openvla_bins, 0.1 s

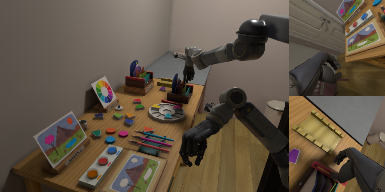R 296 -96 1606, -20 98 -5, 30 11 95, 31, tips 15 21 125, 24 67 125, 6 67 125, -10 40 66, -21 39 60. L 155 208 697, -6 100 2, 98 5 20, 12, tips 15 -33 125, 23 -60 126, 6 -61 125, -10 -40 66, -22 -39 60. Base. Camera 621, 4 -91 -41

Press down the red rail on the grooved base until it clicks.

128 121 126 128 128 128 49 128 129 128 128 128 128 128 128 128 128 128 128 128 128 128 128 128 128 128 128 128 33 128 128 128 128 128 128 128 128 128 128 128 128 128 128 128 128 128 128
